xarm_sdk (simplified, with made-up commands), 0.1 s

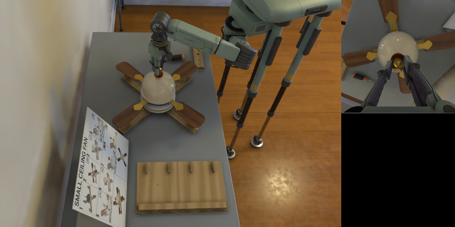R 676 89 1034, 0 0 -100, 97 24 0, 26. Base. Camera 1063 1046 2042, -27 -55 -79, -92 38 5
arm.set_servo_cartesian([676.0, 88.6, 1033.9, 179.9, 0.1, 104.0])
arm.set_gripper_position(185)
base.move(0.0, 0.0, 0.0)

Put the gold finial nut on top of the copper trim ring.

arm.set_servo_cartesian([675.5, 88.5, 1033.9, 179.9, 0.1, 100.5])
arm.set_gripper_position(162)
